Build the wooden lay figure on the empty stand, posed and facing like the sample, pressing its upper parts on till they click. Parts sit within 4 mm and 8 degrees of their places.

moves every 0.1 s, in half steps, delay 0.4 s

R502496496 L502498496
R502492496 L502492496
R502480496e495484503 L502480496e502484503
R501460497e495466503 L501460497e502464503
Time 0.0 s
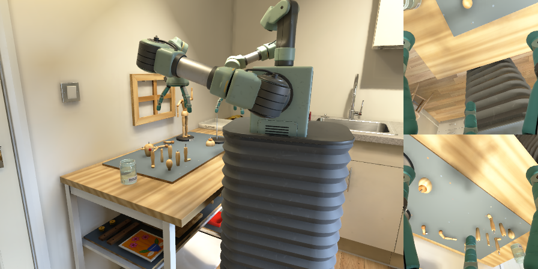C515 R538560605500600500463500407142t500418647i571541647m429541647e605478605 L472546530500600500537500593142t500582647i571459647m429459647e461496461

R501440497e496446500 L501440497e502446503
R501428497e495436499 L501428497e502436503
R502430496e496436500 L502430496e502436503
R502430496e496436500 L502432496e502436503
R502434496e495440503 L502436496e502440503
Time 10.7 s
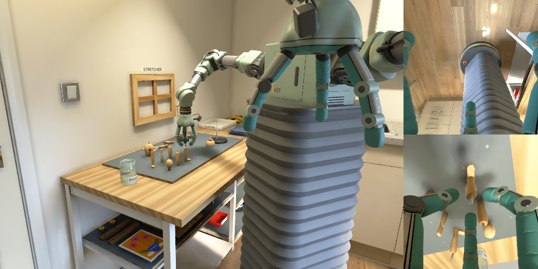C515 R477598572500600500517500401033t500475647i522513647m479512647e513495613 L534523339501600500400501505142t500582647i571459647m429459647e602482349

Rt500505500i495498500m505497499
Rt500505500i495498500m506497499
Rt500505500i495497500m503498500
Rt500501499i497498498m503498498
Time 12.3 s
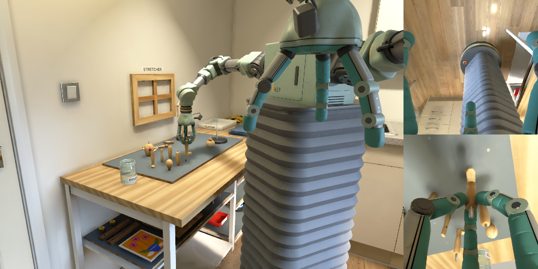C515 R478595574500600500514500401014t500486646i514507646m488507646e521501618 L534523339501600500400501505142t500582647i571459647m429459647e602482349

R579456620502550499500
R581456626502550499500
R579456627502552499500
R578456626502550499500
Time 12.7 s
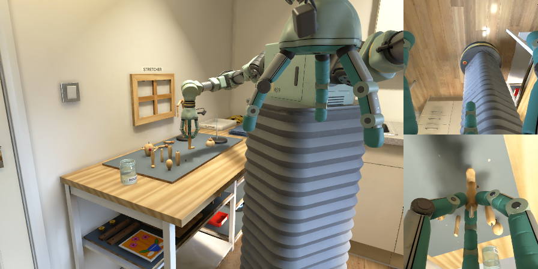C515 R484588584499600499500499400014t500486646i514508646m488507646e543524624 L534524339501600500400501505142t500582647i571459647m429459647e602482349

R578456626502552499500
R578456626502550499500
R580456625502550499500e582496493 L503498501
R579456623502550499500e572496492
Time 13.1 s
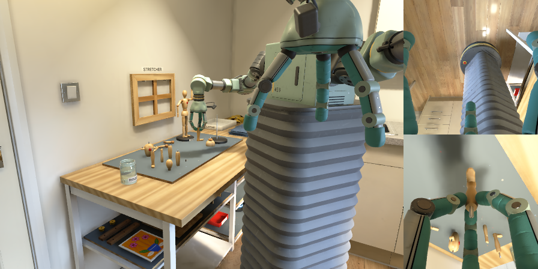C515 R496582604499600499473499404014t500486646i514508646m488507646e563528626 L534523339501600500400501504142t500582647i571459647m429459647e602482349

R581458622500550500500
R579458623500552500500
R579458623500552500500
R579456623502550499500
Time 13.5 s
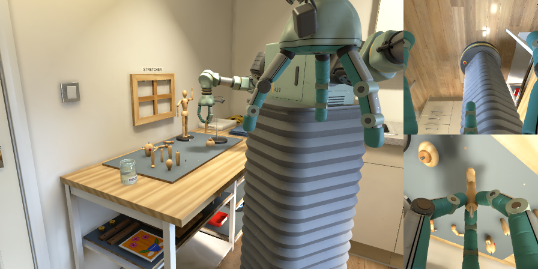C515 R505577621499600500452499412014t500486646i514508646m488507646e574527626 L534524339501600500400501505142t500582647i571459647m429459647e601482349

R579458623502550499500
R571462621502548499500
R557472618500544500500
R520498600500532500500
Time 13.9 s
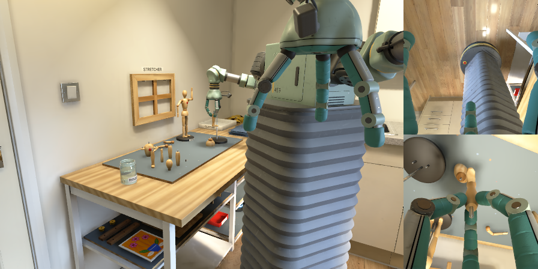C515 R518570642499600500428499431014t500486646i514508646m488507646e585525624 L534523339501600500400501505142t500582647i571459647m429459647e601482349

R488530577500520500500i488495495m510494495
R473566549502510499500
R479594527
R490610511
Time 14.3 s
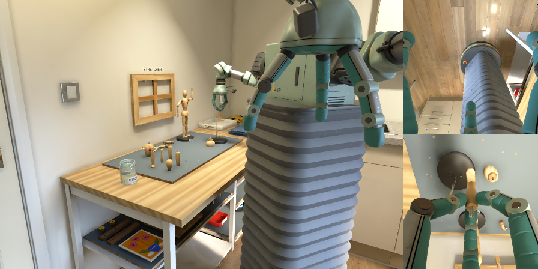C515 R527565660499600499414499450014t500486646i514508646m488507646e585524625 L534523339501600500400501505142t500582647i571459647m429459647e601482349

R498614504e490556483
R503600501
R502580499
R502550499
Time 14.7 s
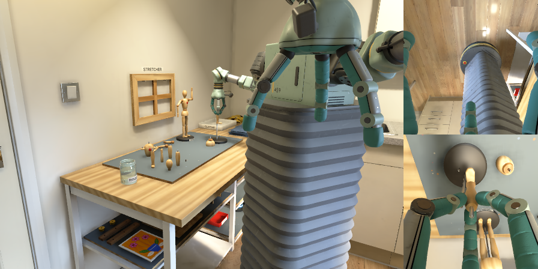C515 R523575666500600500411500453014t500486646i514508647m487507646e579527625 L534524339501600500400501505142t500582647i571459647m429459647e601482349

hold
hold
hold
hold
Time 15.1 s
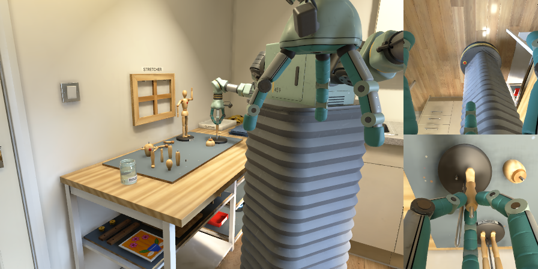C515 R523591666500600500411500454014t500486646i514508647m487507646e577537622 L534523339501600500400501505142t500582647i571459647m429459647e601482349

hold
hold
R502498499
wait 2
R501502497497504499500
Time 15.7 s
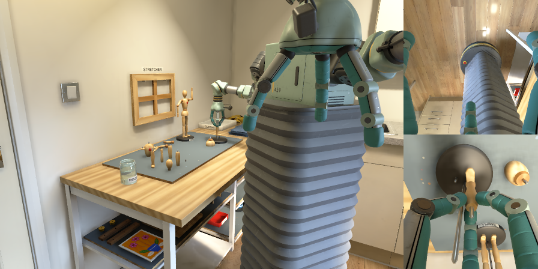C515 R523593666500600500411500453014t500486646i514508647m487507646e577537622 L534523339501600500400501505142t500582647i571459647m429459647e601482349

R500504496496506500500
R498504497496506500500
hold
R502506499
R502512499500502500500
R503518498e503502498
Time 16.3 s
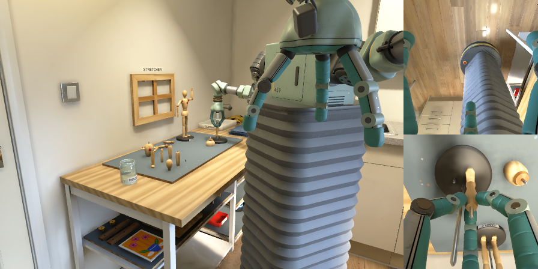C515 R523593666500600499411500455014t500486646i514508647m487507646e577538622 L534523339501600500400501505142t500582647i571459647m429459647e601482349

R502520499504500500500e505504497
R502522499507500500500e510504497
R502520499510500501500e511508496
R502514499
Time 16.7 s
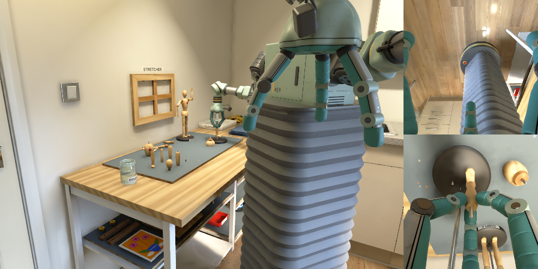C515 R522595666500600498410499457014t500486646i514508647m487507646e576538621 L534523339501600500400501505142t500582647i571459647m429459647e601482349

hold
R503502501503500501500t500507497i489494494m512495494
hold
hold
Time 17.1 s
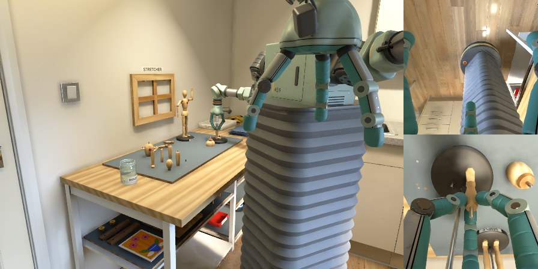C515 R522598666500600502410501456014t500486646i513508647m487507647e577539621 L534523339501600500400501505142t500582647i571459647m429459647e601482349

Rt500506498i490495495m510495495
Rt500503499i494497497m506497497
R502500499t500501499i498499499m502499499
Rt500499500i501500500m499500500
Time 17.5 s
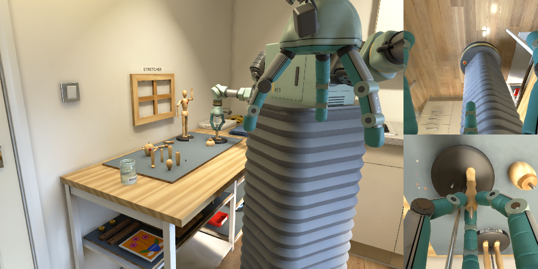C515 R522599666500600503410501456014t500486646i514508646m487507647e578539621 L534523339501600500400501505142t500582647i571459647m429459647e601482349

Rt500498500i501501500m498501500
R502496499t500497500i502502500m497502500
R502480499t500496500i503502500m497502500
R503456501t500488500i510506500m490506500
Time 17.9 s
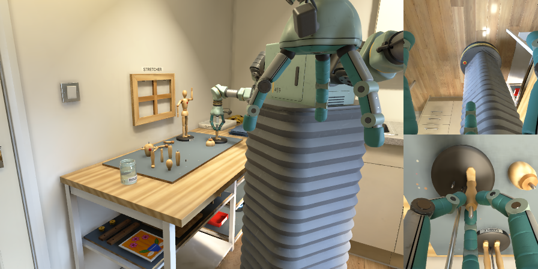C515 R522599666500600503410501456015t500485646i515508647m487507647e578539621 L534523339501600500400501505142t500582647i571459647m429459647e601482349

R503418501t500488500i510506500m489507500
R503386501
R502362499
R500356493e507420524
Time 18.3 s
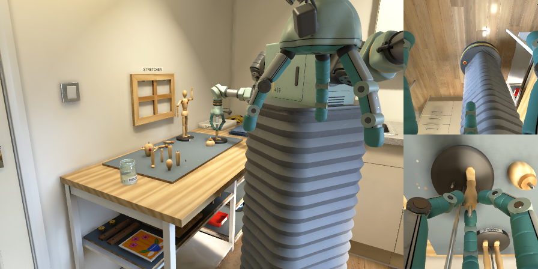C515 R522598665500600503410501457023t500480646i517510647m483509647e578539621 L534523339501600500400501505142t500582647i571459647m429459647e601482349

R492376472499492498500e504446514
R483408445499486498500e500474507
R472460414497476499500
R467508391497470499500
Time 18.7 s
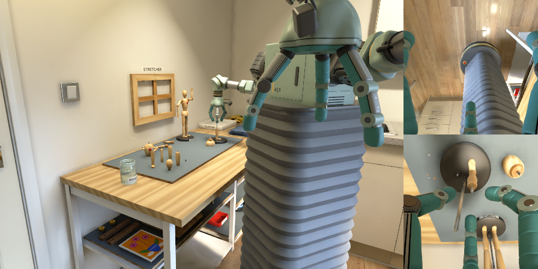C515 R523582666500600503410501457045t500470646i526515647m474515647e580531624 L534523339501600500400501505142t500582647i571459647m429459647e601482349

R463542377497466499500
R461556369497464499500
R455558368496464500500
R450556367496462500500
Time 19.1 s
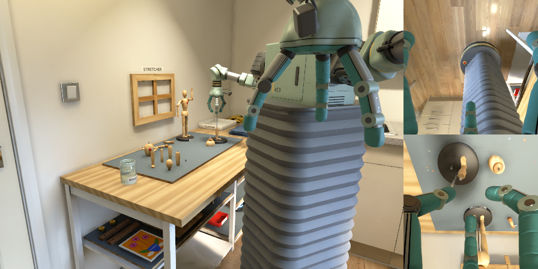C515 R519570655500600503415501448045t500470646i526515647m473516647e581526625 L534523339501600500400501504142t500582647i571459647m429459647e601482349

R442552369496460500500
R434546372497458499500
R425540375498456501500
R417532377498454501500
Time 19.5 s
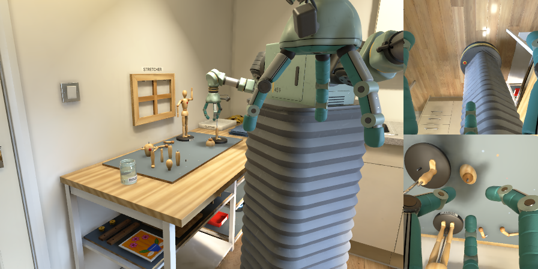C515 R513578635500600502426501433045t500470646i526515647m473516647e581533623 L534523339501600500400501505142t500582647i571459647m429459647e601482349

R408524383498454501500e396500506
R403516386498452501500e382486506
R396508390498452501500e369466507
R392504395498450501500e358454501
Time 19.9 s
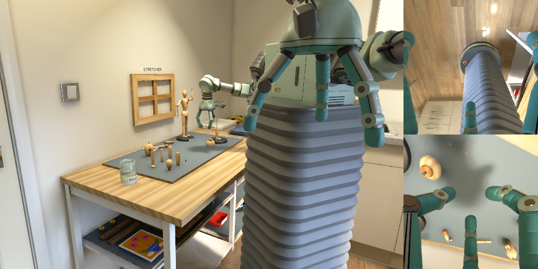C515 R504585618500600501441501420045t500470646i526515647m473516647e574537622 L534524339501600500400501505142t500582647i571459647m429459647e601482349

R393500401498452501500e358456492
R397498406498454501500e361458483
R408496418498460501500
R418494430498464501500
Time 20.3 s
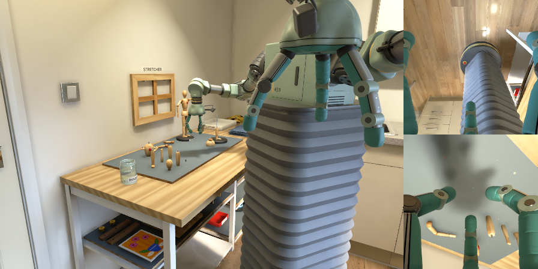C515 R486588598500600501466501406045t500470646i526515647m473516647e552534623 L534523339501600500400501505142t500582647i571459647m429459647e602482349

R430494442498470501500
R435496446498472501500
R434496444499470503500
R428498438498468501500
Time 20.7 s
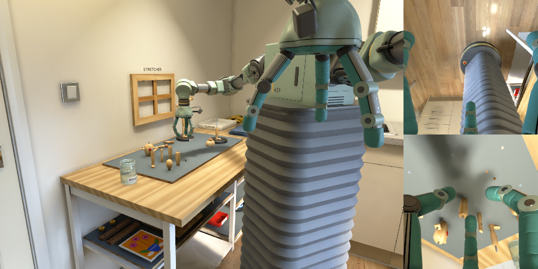C515 R472588584501600500488500401045t500470646i526515647m473516647e532528620 L534524339501600500400501505142t500582647i571459647m429459647e602482349

R421498431499464503500
R408498418498460501500
R398498408501456502500e393522408
R394502405501454502500e389506401
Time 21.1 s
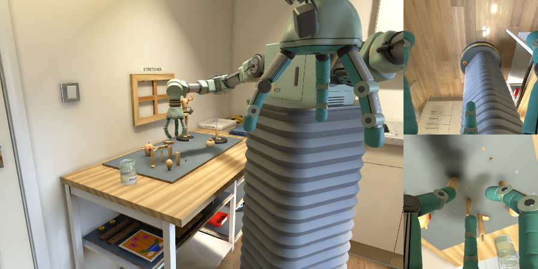C515 R461588575500600500504500400045t500470646i526515647m473516647e520529614 L534523339501600500400501505142t500582647i571459647m429459647e602482349

R402510412501458502500e402496407
R429524436501468502500e428496427
R458534462499480503500
R481528484
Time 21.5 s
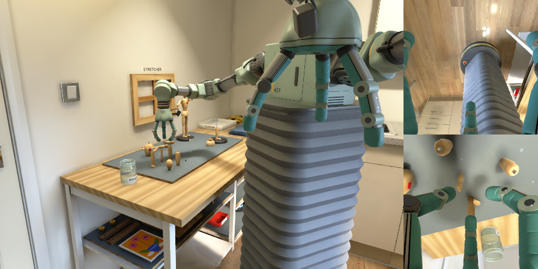C515 R447589562501600500525499403045t500470646i526515647m473516647e506533601 L534523339501600500400501505142t500582647i571459647m429459647e602482349

hold
hold
R503500501500500500500
hold
